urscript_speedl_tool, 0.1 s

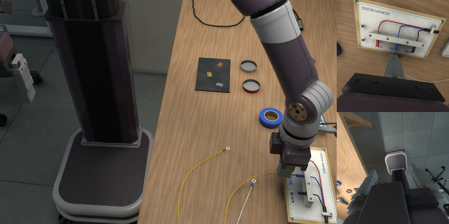R -322 473 492, 0 100 0, -100 0 8, 94. L 246 700 461, 2 100 0, -14 0 -99, 0. Camera 1546, -2 73 68, 100 2 0

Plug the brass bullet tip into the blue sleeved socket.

speedl(in_tool([0.000, -0.005, 0.000, 0.00, 0.00, -0.01]), a=5) # right
rq_move(0) # right
speedl(in_tool([0.040, -0.010, -0.010, 0.00, 0.00, -0.01]), a=5) # left
rq_move(255) # left
